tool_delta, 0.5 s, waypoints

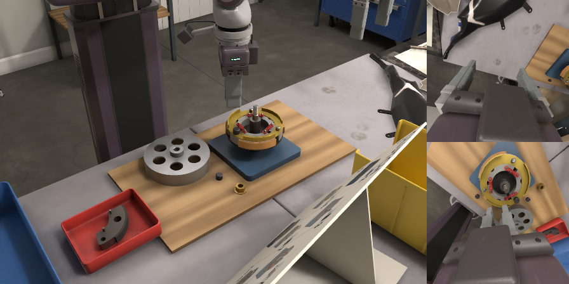R 31 468 767, 1 100 -1, 7 -1 -100, 21. L 346 404 961, 1 100 0, -73 1 -68, 94. Base. Camera 596, -1 60 80, 100 2 0

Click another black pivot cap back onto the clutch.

R504430557501499583500 L500500500 B500500500
